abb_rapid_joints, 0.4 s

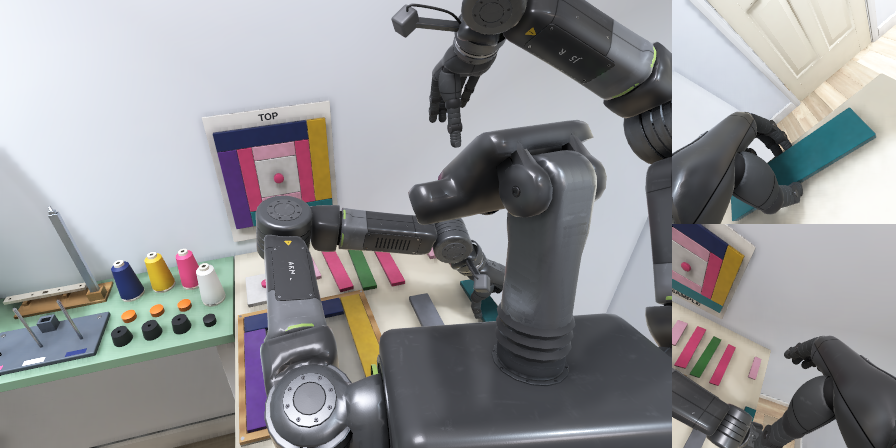R joints 145 12 -70 79 -88 112 -111, 437 -6 413, 0 0 -100, 100 0 0, 96, tips 15 -12 123, 21 106 124, 4 106 125, -13 107 122, -28 104 102. L joints 111 13 -101 106 89 -43 11, 400 -127 16, 0 0 -100, -11 99 0, 40, tips 15 -19 124, 24 -75 125, 6 -75 125, -10 -40 63, -21 -39 56. Torso joints 153. Base. Camera -177 178 640, 84 1 -55, -3 -100 -7
T_ROB_R: MoveAbsJ [145.2,12.2,-70.1,79.4,-87.8,112.1,-111.5], vmax, fine, tool0;
T_ROB_R: g_MoveTo 96.0;
T_ROB_R: Set_thumb [14.9,-12.0,123.1];
T_ROB_R: Set_index [21.1,105.6,124.2];
T_ROB_R: Set_middle [3.9,106.3,125.3];
T_ROB_R: Set_ring [-12.6,106.7,121.6];
T_ROB_R: Set_little [-28.2,104.4,102.2];
T_ROB_L: MoveAbsJ [110.8,12.8,-100.5,105.8,89.1,-43.1,11.2], vmax, fine, tool0;
T_ROB_L: g_MoveTo 40.4;
T_ROB_L: Set_thumb [15.3,-19.1,124.3];
T_ROB_L: Set_index [23.6,-74.5,125.2];
T_ROB_L: Set_middle [6.2,-74.6,125.0];
T_ROB_L: Set_ring [-10.1,-40.1,62.7];
T_ROB_L: Set_little [-21.2,-39.5,56.4];
Set_torso [152.8];
Set_base [0.0,0.0,0.0];

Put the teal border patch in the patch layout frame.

T_ROB_R: MoveAbsJ [145.5,12.1,-70.0,79.1,-87.8,112.2,-111.6], vmax, fine, tool0;
T_ROB_L: MoveAbsJ [113.8,15.0,-96.5,107.1,95.8,-46.8,6.4], vmax, fine, tool0;
T_ROB_L: g_MoveTo 25.0;
T_ROB_L: Set_thumb [15.2,-30.0,123.1];
T_ROB_L: Set_index [23.4,-67.7,124.3];
T_ROB_L: Set_middle [6.2,-67.6,124.0];
T_ROB_L: Set_ring [-10.1,-40.1,58.8];
T_ROB_L: Set_little [-20.9,-39.8,53.6];
Set_torso [151.5];
Set_base [0.1,0.0,0.0];
